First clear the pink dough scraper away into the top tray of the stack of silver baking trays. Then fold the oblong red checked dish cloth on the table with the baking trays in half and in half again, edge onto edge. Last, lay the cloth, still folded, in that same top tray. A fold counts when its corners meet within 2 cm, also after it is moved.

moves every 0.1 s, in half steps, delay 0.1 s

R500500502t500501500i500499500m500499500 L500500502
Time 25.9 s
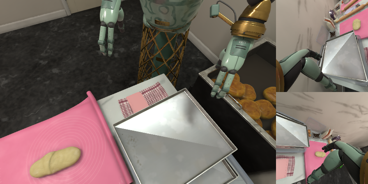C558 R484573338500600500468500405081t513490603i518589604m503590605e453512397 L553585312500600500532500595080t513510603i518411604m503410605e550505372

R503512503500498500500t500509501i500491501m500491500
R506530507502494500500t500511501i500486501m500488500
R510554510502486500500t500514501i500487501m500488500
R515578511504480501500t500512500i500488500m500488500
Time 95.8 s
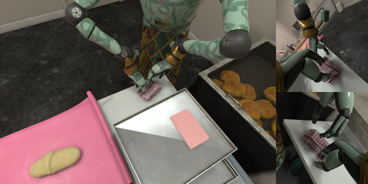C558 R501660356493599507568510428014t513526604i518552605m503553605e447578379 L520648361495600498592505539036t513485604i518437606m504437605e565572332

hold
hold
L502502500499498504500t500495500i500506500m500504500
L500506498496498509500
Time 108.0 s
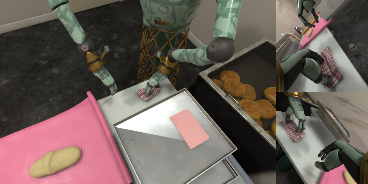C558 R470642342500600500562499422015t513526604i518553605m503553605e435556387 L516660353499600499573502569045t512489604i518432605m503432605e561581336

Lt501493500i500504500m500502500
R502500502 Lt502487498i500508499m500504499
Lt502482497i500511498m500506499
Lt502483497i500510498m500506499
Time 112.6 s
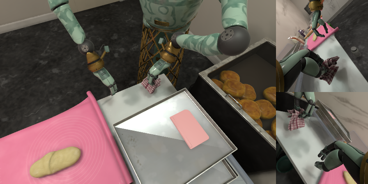C558 R470642342500600500562499422015t513526604i518553605m503553605e435556387 L517641353498600498573503569003t512466603i517451605m503450605e562569331

hold
Li500509496m500504498
L504500501
Lt502488496
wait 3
Lt502488495i499510497
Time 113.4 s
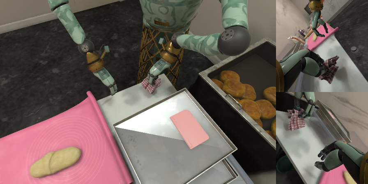C558 R470642342500600500562499422015t513526604i518553605m503553605e435556387 L517641353498600498573503569002t513466603i518451605m503450604e562569331

hold
hold
hold
L501484494500504502500i500510496m501505499
L498464482503508505500
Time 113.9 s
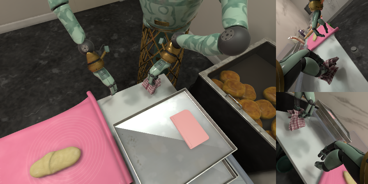C558 R470642342500600500562499422015t513526604i518553605m503553605e434556387 L517641353498600498573503569002t512466603i517451605m503451604e562569331

L495442468504512509500e548436487
L494426456505518513500t502487495
L493414452506520515500
L491410451506522517500
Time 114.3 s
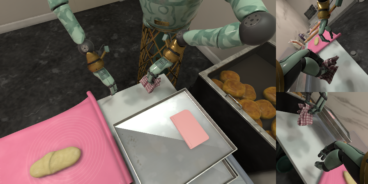C558 R470642342500600500562499422015t513526604i518553605m503553605e435556387 L515629346492600502579505561002t513466603i518452605m504451605e572555329

L490410449506522517500i499510496
L491412443506522517500
L491424432506518515500
L490438422501510512500m500504498
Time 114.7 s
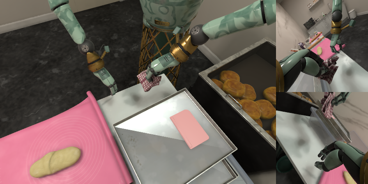C558 R470642342500600500562499422015t513526604i518553605m503553605e434556387 L513610334480598509587513548002t513466603i517452605m504451605e584536334

L492460412493492504500
R500500502 L493480405487478495500
L494498403484472491500
L494510401482470492500
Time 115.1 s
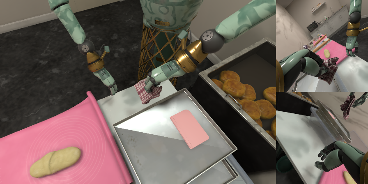C558 R470642342500600500562500422015t513526604i518553605m503553605e434556387 L511600315477597504584518551002t513466603i517452605m504452605e581528337

L494516403482470494500
L496524413484474493500
L496546439489482496500
L497564470
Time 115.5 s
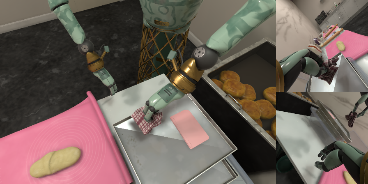C558 R470642342500600500562499422015t513526604i518553605m503553605e434556387 L509603293483598489574520565002t513466603i517452605m504451605e571531335

L505566497503496493500
L515556513511498485500
L517544519515500484500
L514534517515500484500
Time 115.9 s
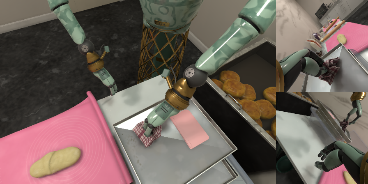C558 R470642341500600500562500422015t513526604i518553605m503553605e434556388 L510616289489599490572514568002t513466603i517452605m504451605e566539332

L508530508511500487500
L502526502508500490500
L500520500t501492497i501507498m500502499
L502510502t500501500i501500500m500498500
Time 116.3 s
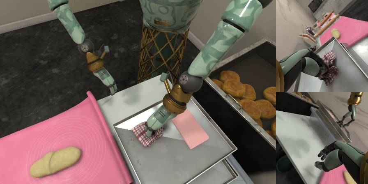C558 R470642342500600499562499422015t513526604i518553605m503553605e434556388 L512623291499600499573501569002t513466603i517452605m504452605e557540334

L505506503t500510501i501493500m500493500
L505506503t500508501i500495500m500496500
Lt500514501i500489500m500490501
L503504503t500510500i500494500m499494501
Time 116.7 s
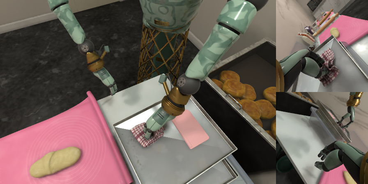C558 R470642342500600500562499422015t513526604i518553605m503553605e434556387 L511624291500600500573501569012t513472604i518448605m504447605e556541333

Lt500514499i500492500m500492500
Lt500512499i500494500m500494500
Lt500510500i500494500
Lt500509500i500492500m500493500
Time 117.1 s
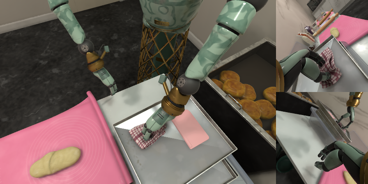C558 R470642342500600499562499422015t513526604i518553605m503553605e434556387 L511625291500600499573501569033t513485604i518440605m504439605e556541333

Lt500503500
Li500491500m500492500
Lt500498501m500494500
Lt500499501i500493500m500493500
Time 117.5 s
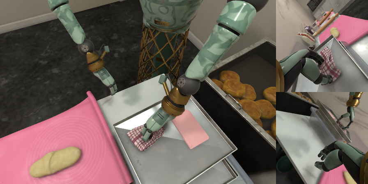C558 R470642342500600500562499422015t513526604i518553605m503553605e434556387 L511625291500600499573501569046t513491604i518432605m504433605e556542333

L505500503i500496500
L505496503t500503500i500495500m500495500
L502484502
L503468503t500506500i500497500m500496500
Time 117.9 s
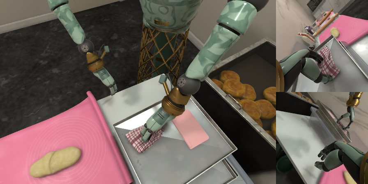C558 R470642342500600500562499422015t513526604i518553605m503553605e434556387 L512624291500600499573501569052t513491605i518426605m504426605e557541333

L508446506t500510500i500495500m500494500
L515430513
L533428525m500497501
L547432536
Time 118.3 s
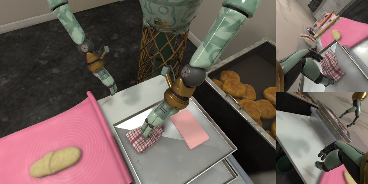C558 R470642342500600500562499422015t513526604i518553605m503553605e434556388 L512614292500600499573501568067t513500605i518420605m503420605e557532337

L555438541
L552446539
L540460530
L525476521
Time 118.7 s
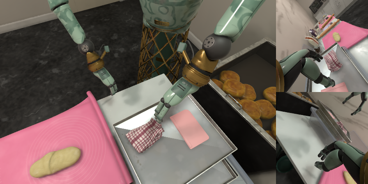C558 R470642342500600499562499422015t513526604i518553605m503553605e434556387 L523600300499600499573501569070t513502604i518419605m503419606e567518344

L512490509
L505496503
hold
hold
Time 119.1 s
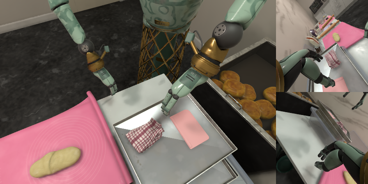C558 R470642342500600500562499422015t513526604i518553605m503553605e434556387 L526596302499600499573501569070t513502604i518419605m503419606e570515347

hold
hold
L503500503
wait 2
L500504500500494500500t500496500i500504500m500503499
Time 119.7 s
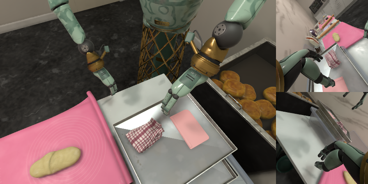C558 R470642342500600500562499422015t513526604i518553605m503553605e434556387 L526596302500600500573501569070t513502604i518419605m503419606e570514347

L496510499500486500500m500504499
L487520499498478500500t500499500i500502500m500500499
L483526496497472503500t500494500i500505500m500502500
L480528492497466503500t500499500i500501500e466524485
